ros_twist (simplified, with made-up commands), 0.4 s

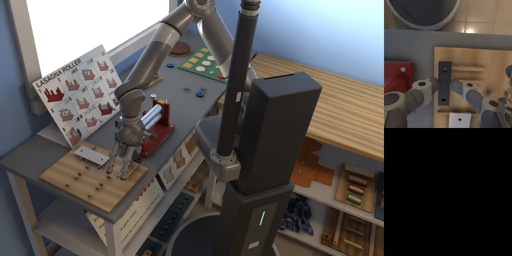R 167 415 927, 0 0 -100, -65 76 0, 14, tips 0 -26 175, 30 100 174, 0 11 177, -30 100 174. Base. Camera -822 657 1870, 71 -35 -62, -38 -92 8

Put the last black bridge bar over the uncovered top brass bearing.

twist: {linear: {x: 0.007, y: -0.005, z: 0.261}, angular: {x: 0.00, y: 0.00, z: 0.00}}
gripper: {position: 0.000}
thumb: {thumb_x: 0.000, thumb_y: 0.000, thumb_z: 0.000}
index: {index_x: 0.000, index_y: -0.003, index_z: 0.002}
middle: {middle_x: 0.000, middle_y: 0.000, middle_z: 0.000}
ring: {ring_x: 0.000, ring_y: -0.006, ring_z: 0.002}
cmd_vel: {linear: {x: 0.000, y: 0.000}, angular: {z: 0.000}}
